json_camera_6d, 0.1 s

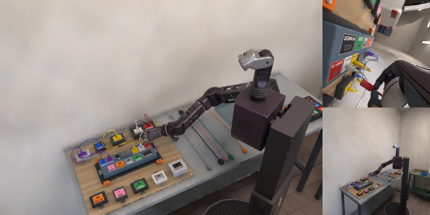R -89 146 1631, -65 -8 76, -70 45 -56, 0, tips 14 30 91, 16 44 92, 6 38 53, -8 36 46, -18 35 42. Base. Camera 1311, -6 -75 -65
{"arm": {"position": [-0.089, 0.146, 1.631], "rotation": [0.297, 0.891, 0.344, -0.700, 0.448, -0.555], "gripper": 0.000, "thumb": [0.014, 0.030, 0.091], "index": [0.016, 0.044, 0.092], "middle": [0.006, 0.038, 0.053], "ring": [-0.008, 0.036, 0.046], "little": [-0.018, 0.035, 0.042]}, "base": [0.000, 0.000, 0.000]}

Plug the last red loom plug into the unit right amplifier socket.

{"arm": {"position": [-0.091, 0.153, 1.640], "rotation": [0.298, 0.891, 0.343, -0.701, 0.448, -0.556], "gripper": 0.000, "thumb": [0.016, 0.037, 0.088], "index": [0.017, 0.038, 0.089], "middle": [0.006, 0.038, 0.053], "ring": [-0.008, 0.036, 0.047], "little": [-0.018, 0.035, 0.042]}, "base": [0.000, 0.000, 0.000]}
